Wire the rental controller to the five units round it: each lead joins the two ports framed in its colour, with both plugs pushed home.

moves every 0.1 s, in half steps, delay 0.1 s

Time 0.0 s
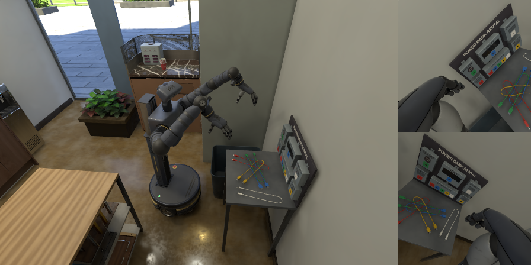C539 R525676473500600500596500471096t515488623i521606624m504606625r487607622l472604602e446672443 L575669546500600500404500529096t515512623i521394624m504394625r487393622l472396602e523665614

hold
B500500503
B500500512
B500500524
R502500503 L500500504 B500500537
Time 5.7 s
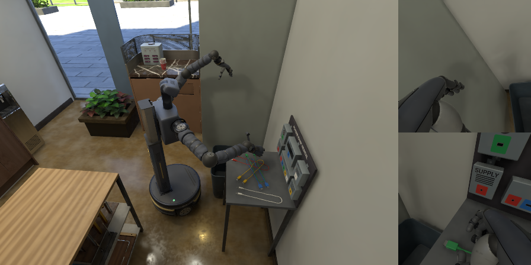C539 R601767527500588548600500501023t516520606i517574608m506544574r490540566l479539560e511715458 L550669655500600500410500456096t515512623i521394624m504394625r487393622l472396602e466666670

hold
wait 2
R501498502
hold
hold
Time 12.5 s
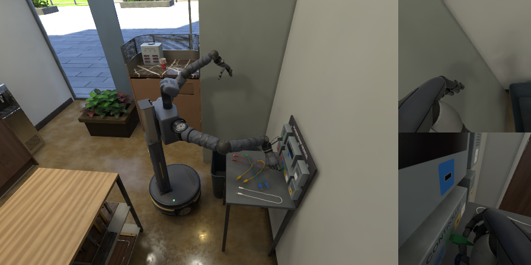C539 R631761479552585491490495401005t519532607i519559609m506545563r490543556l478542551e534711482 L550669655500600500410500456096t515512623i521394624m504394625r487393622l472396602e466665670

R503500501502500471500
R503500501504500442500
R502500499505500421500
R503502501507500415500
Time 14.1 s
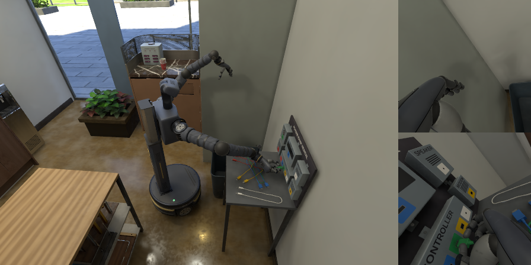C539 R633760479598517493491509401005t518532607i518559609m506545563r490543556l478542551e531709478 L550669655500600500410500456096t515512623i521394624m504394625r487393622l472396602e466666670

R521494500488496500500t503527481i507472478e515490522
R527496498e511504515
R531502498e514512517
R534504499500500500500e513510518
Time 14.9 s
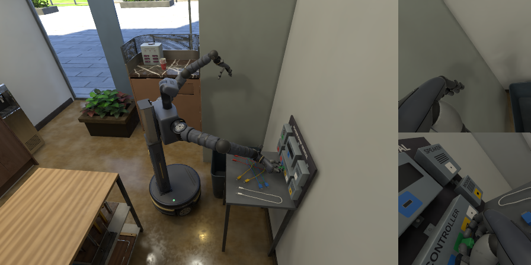C539 R636759479598517493493503400005t518532607i518559609m506545561r490543556l478542551e533709481 L549669655500600500410500456096t515512623i521394624m504394625r487393622l472396602e466666670

R509504499t503526482i506473480m500500502r500500499
R502504499t502523485i505476483e501494502
R499504498t501519488i504480487l500500499e501492502
R500504500t500516490i503482489
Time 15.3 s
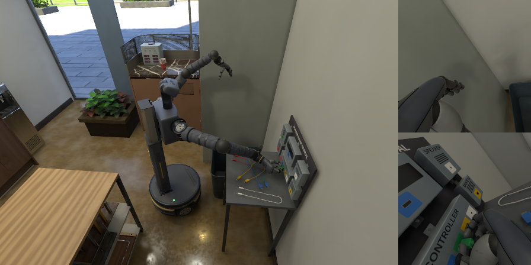C539 R636759479598516493493504400005t519532608i519559610m506546561r490543555l478542551e533708481 L550669655500600500410500456096t515512623i521394624m504394625r487393622l472396602e466666670

Rt500514491i503484490
R501504502t500513492i502485491
Rt500512493i502486492l501500501
hold
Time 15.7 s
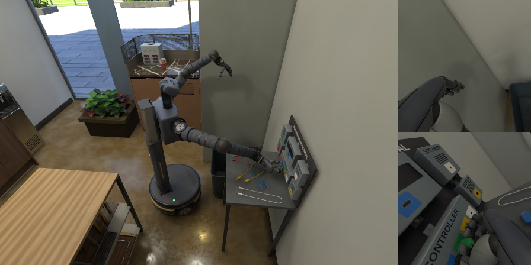C539 R636760479598516494493504400001t519533607i523554607m506546561r490543555l478542550e533708481 L550669655500600500410500456096t515512623i521394624m504394625r487393622l472396602e466666670

Rt499510494i498492495r500500501l500500501
Rt499504497i498503501m500500502r500499502l500499501
Rt499495500i497514503m500499505r500499504l501499503
Rt498491499i497522504m500497511r500498508l501497506
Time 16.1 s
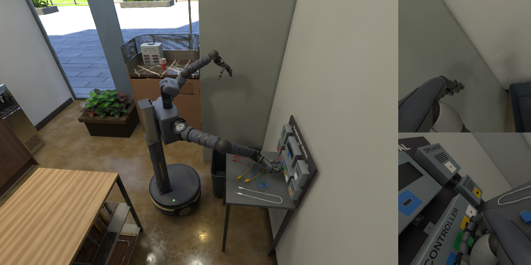C539 R636759479598516494493504400000t518534606i520550604m506546562r490542557l478541552e533708481 L550669655500600500410500456096t515512623i521394624m504394625r487393622l472396602e466665670

Rt498488501i496523504m500498508r500499506l501498507
Rt499491502i496518502m500499507r500499504
Rt500496500i499507500m500500506r500500504
Ri500499500m500500507r500500505l500500501
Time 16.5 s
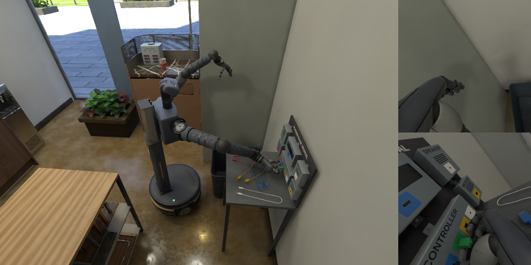C539 R635759479598517493493504400022t517522607i516575607m507543567r490540564l479539559e533708481 L550669655500600500410500456096t515512623i521394624m504394625r487393622l472396602e466665670

Rt500500499m500501508r500500505
R507500496501500502500m499501509r500500504
R504498495500500504500m499501509r500500503
R495488496501500513500m499502510e481498474
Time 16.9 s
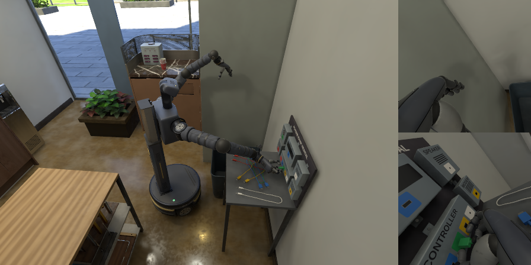C539 R634759479598518493492504400019t517522606i517572608m506541571r490540568l478539559e532708480 L550669655500600500410500456096t515512623i521394624m504394625r487393622l472396602e466665670

R483478498501500522500m500503510e466498457
R467466503504498535500m500505508e455498445
R452458516504494544500m500502504r500500499e448502442
R444450539503486549500m500499498r500500498e449506448
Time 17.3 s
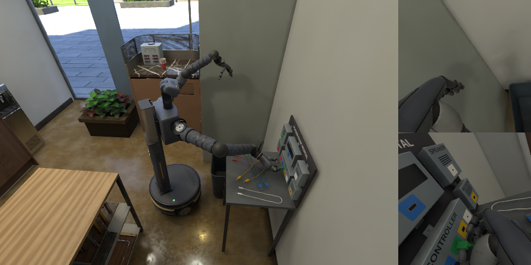C539 R628754481591541495493504400021t517522606i517572608m506545582r490540569l478539559e523707469 L551669655500600500410500456096t515512623i521394624m504394625r487393622l472396602e466666670

R447450556501478550500m500497496
R452456569500472548500m500498496r500500498
R455462579499470547500
R458464584495468542500m500501496
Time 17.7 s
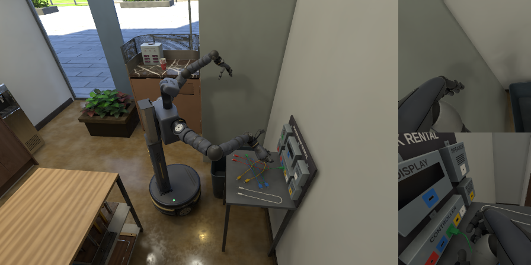C539 R616745495571570510510505401020t517522606i517572608m506543578r490540567l478539559e518706465 L550669655500600500410500456096t515512623i521394624m504394625r487393622l472396602e466666670

R463466584493468536500
R470474573494472529500
R480482553496478521500
R489490529497488511500
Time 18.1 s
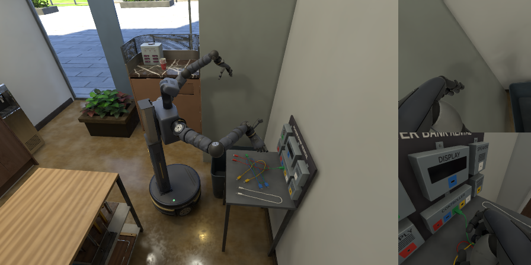C539 R609740510551584519529504404020t517522606i517572608m506544574r490540567l478539559e521702468 L550669655500600500410500456096t515512623i521394624m504394625r487393622l472396602e466666670

hold
hold
hold
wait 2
R499502503503500501500
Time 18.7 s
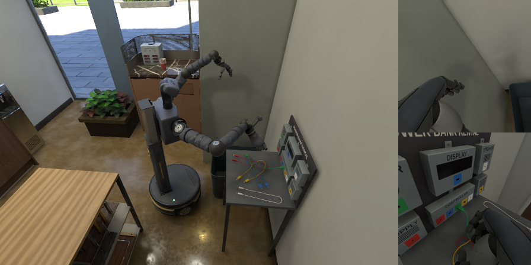C539 R608740512549585519530504405020t517522606i517572608m506544574r490540567l478539559e521702468 L550669655500600500410500456096t515512623i521394624m504394625r487393622l472396602e466666670

R499506510507500500500
R497510523513500502500
R495516535518498503500
R493522548525498504500
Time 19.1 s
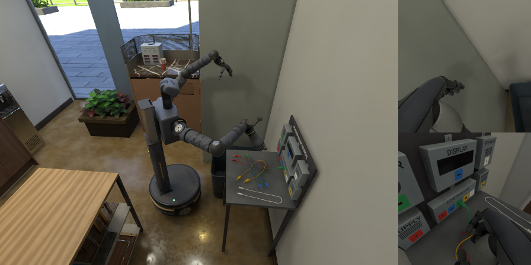C539 R607742516548584527531513406020t517522606i517572608m506544574r490540567l478539559e522702469 L550669655500600500410500456096t515512623i521394624m504394625r487393622l472396602e466666670

R488528560533500504500
R483530570541502506500
R479532579547502510500
R473530589554504513500e506518503
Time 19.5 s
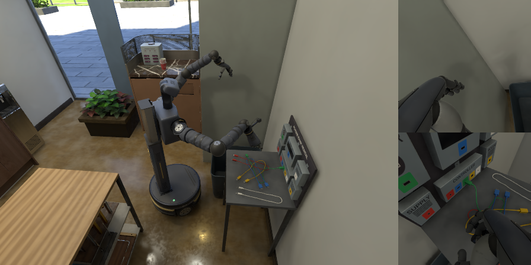C539 R604748532544575549528540413020t517522606i517572608m506544574r490540567l478539559e523703470 L550669655500600500410500456096t515512623i521394624m504394625r487393622l472396602e466666670

R466528598559508519500e510526506
R460524602562512524500e510528506
R454516605568516530500e507526505
R448508606572520537500e506530503
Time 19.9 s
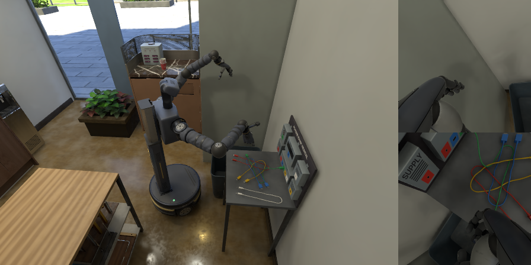C539 R595752554539553575511579439020t517522606i517572608m506544574r490540567l478539559e525709471 L550669655500600500410500456096t515512623i521394624m504394625r487393622l472396602e466665670

R444496604575524542500e503530501
R442486600577530550500e503530501
R443476593578534559500e501536502 Le502504496
R449466583576534567500e498540501
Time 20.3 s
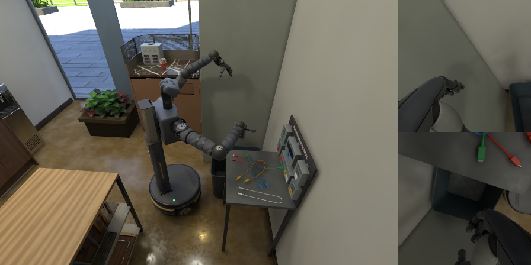C539 R583749576544522587470595492020t517522606i517572608m506544574r490540567l478539559e526716472 L550669655500600500410500456096t515512623i521394624m504394625r487393622l472396602e466666670

R456458572575536574500e497538499
R462452559575538581500e494538497
R472448544573540590500e491544496
R484448528569540596500e488542495
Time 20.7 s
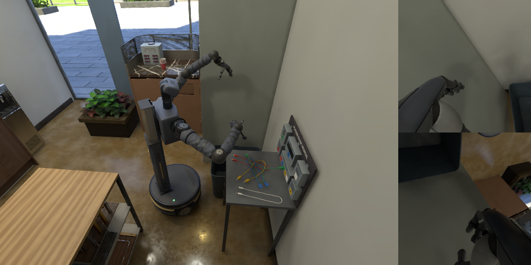C539 R576739589561508579429551549020t517522606i517572608m506544574r490540567l478539559e525724472 L550669655500600500410500456096t515512623i521394624m504394625r487393622l472396602e466666670

R495452515569538599500e484542493
R504456502565536601500e483538491
R513462490565534604500e481538490
R523470480563534605500e478538490
